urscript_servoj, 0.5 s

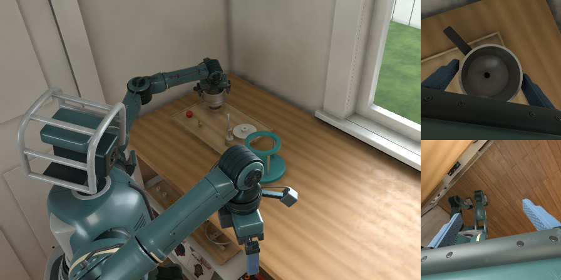R joints -6 141 33 82 -38 111 -159, 353 -327 391, 0 0 -100, 0 -100 0, 110. L joints 115 66 -121 58 72 -79 -105, 490 688 101, 7 52 -85, 99 -13 0, 110. Torso joints 256. Base. Camera 231 -828 1079, 11 77 -63, 98 -20 -7
servoj([-0.1011, 2.4693, 0.5734, 1.4318, -0.6614, 1.9361, -2.7762]) # right
rq_move(0) # right
servoj([2.0011, 1.1445, -2.1106, 1.0092, 1.2562, -1.3835, -1.8307]) # left
rq_move(0) # left
set_torso([0.256])
set_base([0.000, 0.000, 0.0000])

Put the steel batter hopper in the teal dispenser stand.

servoj([2.0023, 1.1505, -2.1081, 1.0151, 1.2556, -1.3789, -1.8271]) # left
rq_move(129) # left
